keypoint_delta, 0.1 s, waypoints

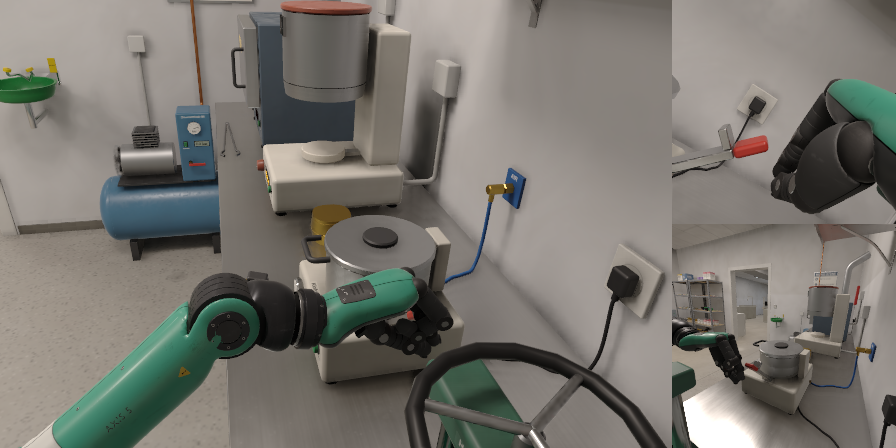R 130 429 479, 63 76 15, 74 -65 17, 0, tips 21 49 153, 25 66 155, 9 54 89. Camera 616, 2 48 88, 100 -3 0

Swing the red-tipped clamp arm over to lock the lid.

R496496516t501504499i501496499m500500498
